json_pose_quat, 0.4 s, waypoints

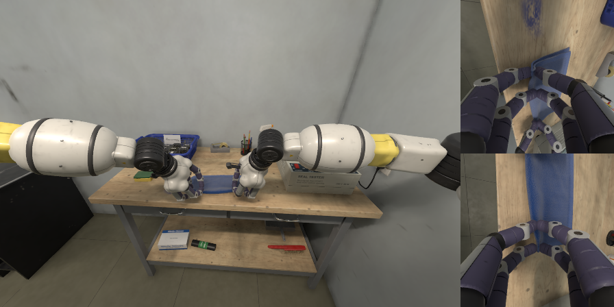R 760 -66 45, 42 23 -88, 90 -3 43, 0, tips 29 -9 235, 29 9 236, -29 16 231, -29 -12 230. L 767 162 44, 50 -25 -83, 85 -3 52, 1, tips 30 4 234, 29 -23 233, -29 -10 235, -29 9 235. Camera 162 -2 558, 88 -2 -47, -2 -100 0
{"right": {"position": [0.760, -0.066, 0.045], "rotation": [0.073, 0.678, 0.692, 0.238], "gripper": 0.000, "thumb": [0.029, -0.009, 0.235], "index": [0.029, 0.009, 0.236], "middle": [-0.029, 0.016, 0.231], "ring": [-0.029, -0.012, 0.230]}, "left": {"position": [0.767, 0.162, 0.044], "rotation": [0.273, 0.709, 0.641, 0.107], "gripper": 0.001, "thumb": [0.030, 0.004, 0.234], "index": [0.029, -0.023, 0.233], "middle": [-0.029, -0.010, 0.235], "ring": [-0.029, 0.009, 0.235]}}

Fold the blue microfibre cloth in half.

{"right": {"position": [0.760, -0.066, 0.047], "gripper": 0.035, "thumb": [0.029, -0.036, 0.235], "index": [0.029, 0.032, 0.234], "middle": [-0.029, 0.038, 0.235], "ring": [-0.029, -0.038, 0.235]}, "left": {"position": [0.767, 0.162, 0.047], "rotation": [0.275, 0.709, 0.640, 0.111], "gripper": 0.039, "thumb": [0.030, 0.036, 0.234], "index": [0.029, -0.038, 0.234], "middle": [-0.029, -0.034, 0.234], "ring": [-0.029, 0.037, 0.234]}}
